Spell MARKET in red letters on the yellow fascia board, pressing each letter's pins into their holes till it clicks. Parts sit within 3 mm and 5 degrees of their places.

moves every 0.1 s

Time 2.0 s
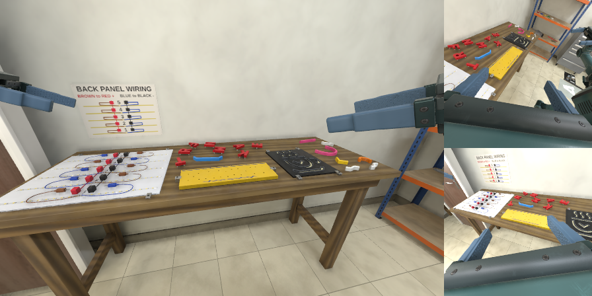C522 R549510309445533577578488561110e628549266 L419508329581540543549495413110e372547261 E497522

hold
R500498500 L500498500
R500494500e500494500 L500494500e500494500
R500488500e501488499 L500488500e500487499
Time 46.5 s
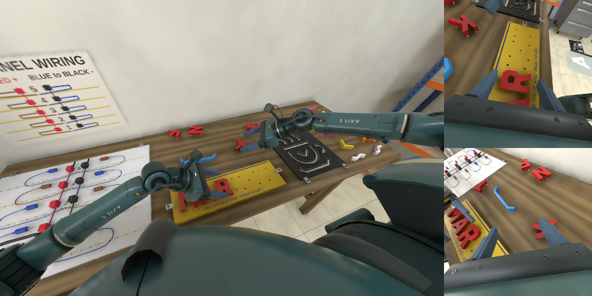C545 R522601358422560519524500597080e616543298 L499610318575560528534500406077e401589255 E480546

R525515526 L485461499500496500500
R524514525 L478460499500496500500
R521512521 L467468498500496500500
R515509516 L456481496500496499500
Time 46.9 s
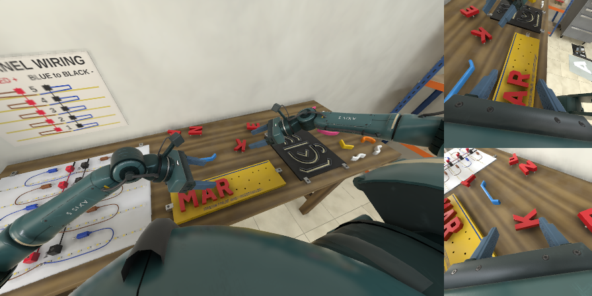C545 R532607367422560519524501597080e614545299 L488596317573560532540500409077e393583254 E480546

R508505509 L450492495500496499500
R503502503 L448498496499496500500
L448501496499496500500
L447502496500496500500
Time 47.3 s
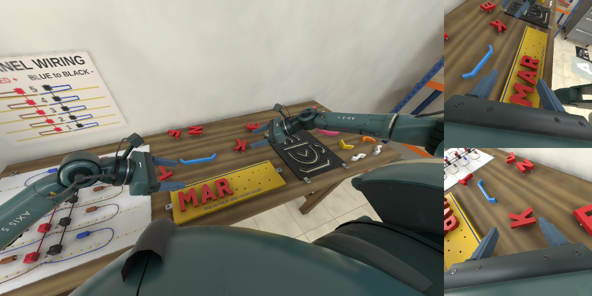C545 R533608369422560519524500597080e614546300 L465595315571560537546500411077e381577240 E480546

L448503495500496500500
L447504496500495500500
L448504496500495500500
L447504496500496500500
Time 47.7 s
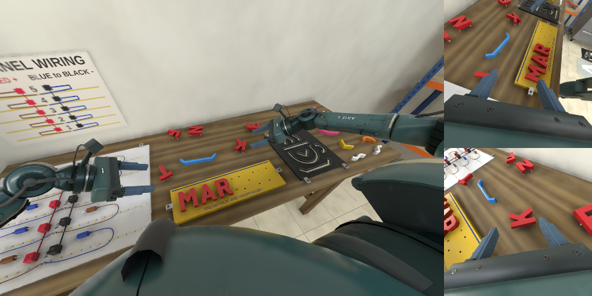C545 R533608369422560519524500597080e614546300 L443596313568560542552500415077e374570224 E480546

L448504496500496500500
L449504496500496500500
L449503496500496500500
L450503496500496500500
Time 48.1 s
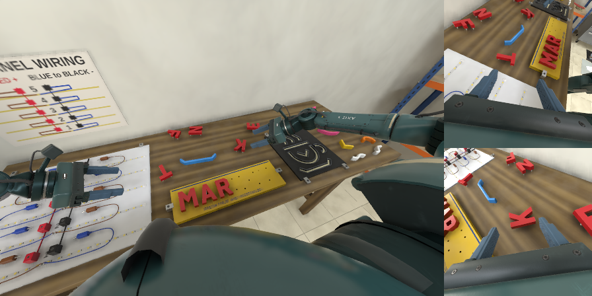C545 R533608369422560519524500597080e614546300 L420597311566560546557500418077e371564213 E480546

L458503497500496500500
L468503497500497500500
L482501498
L492500500
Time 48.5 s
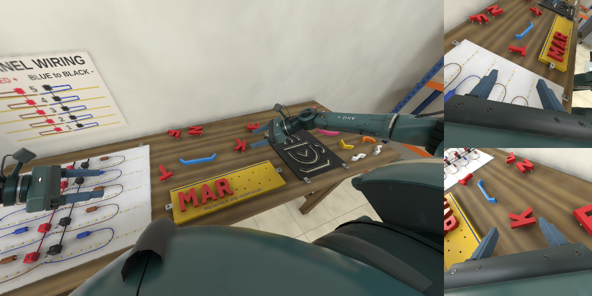C545 R533608369422560519524500597080e614546300 L409598310564560548560500420077e370561209 E480546

hold
L500501500
hold
hold
hold
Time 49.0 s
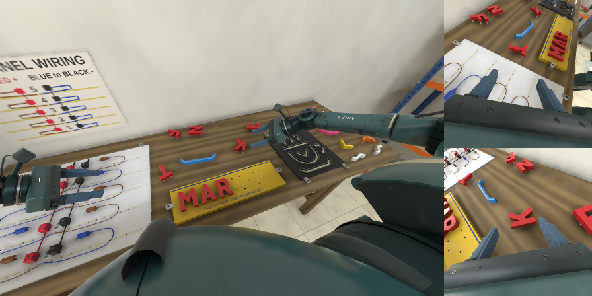C545 R533608369422560519524500597080e614546300 L408598310564560548560500420077e370561209 E480546

R490506505500499499500e493500509
R481513509500498499500e485505518
R478516509500497499500e482508520
R482516507500497500500e484508516
